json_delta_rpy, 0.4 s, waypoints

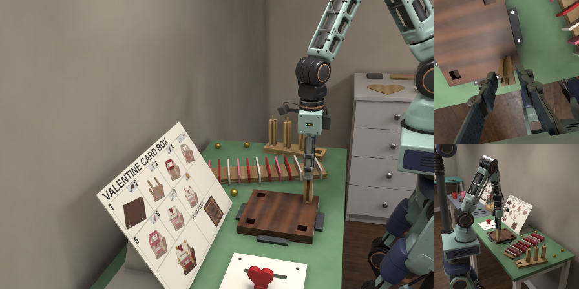R 325 209 951, 0 0 -100, 12 -99 0, 36. Base. Camera 125 1183 1464, 41 -82 -40, -90 -42 -6

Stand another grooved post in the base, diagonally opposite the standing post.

{"arm": {"position": {"x": 9.3, "y": -29.9, "z": 73.9}, "rotation": {"roll": 0.3, "pitch": 0.2, "yaw": -0.8}}, "base": {"forward": -0.2, "left": 0.1, "turn_left": 0.0}}
